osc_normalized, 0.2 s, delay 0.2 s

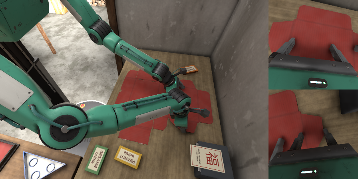R 733 -193 25, 34 0 -94, -17 -98 -6, 63. L 753 -17 18, 68 -12 -72, -17 -99 0, 110. Base. Camera 534 -483 633, -7 62 -78, 100 7 -3

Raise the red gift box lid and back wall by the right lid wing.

[0.012, 0.059, 0.107, 0.114, -0.018, 0.001, -0.10, 0.000, 0.000, 0.000, 0.000, 0.000, 0.000, -1.00, 0.000, 0.000, 0.000]
